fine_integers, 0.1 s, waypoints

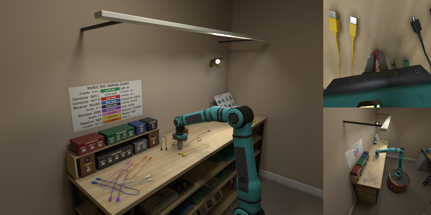R 660 -225 18, 0 0 -100, 98 18 0, 10. Camera -100 1122 733, 55 -80 -24, -82 -57 -1
66000,-22499,1768,-20092,-24116,-24,987

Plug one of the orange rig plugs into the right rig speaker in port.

66019,-22504,1789,-20171,-24207,-75,48
